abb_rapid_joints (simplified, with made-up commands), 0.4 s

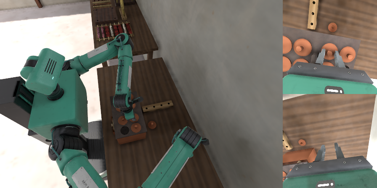R joints 121 55 -115 94 -73 90 -144, 603 -371 998, 0 0 -100, -1 -100 0, 32. L joints 111 4 -97 113 93 -81 108, 421 -101 947, 25 -1 -97, -1 -100 0, 32. Torso joints 525. Base. Camera 373 -503 1788, 13 55 -83, 97 -24 0
T_ROB_R: MoveAbsJ [120.8,54.8,-114.7,93.7,-72.9,89.8,-144.4], v10, fine, tool0;
T_ROB_R: g_MoveTo 32.3;
T_ROB_L: MoveAbsJ [111.1,3.7,-97.1,112.7,93.5,-80.9,108.1], v10, fine, tool0;
T_ROB_L: g_MoveTo 32.3;
Set_torso [524.8];
Set_base [0.0,0.0,0.0];

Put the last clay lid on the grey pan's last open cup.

T_ROB_L: MoveAbsJ [111.8,3.9,-95.9,111.6,95.3,-82.0,107.1], v20, fine, tool0;
Set_base [-0.1,0.0,0.0];
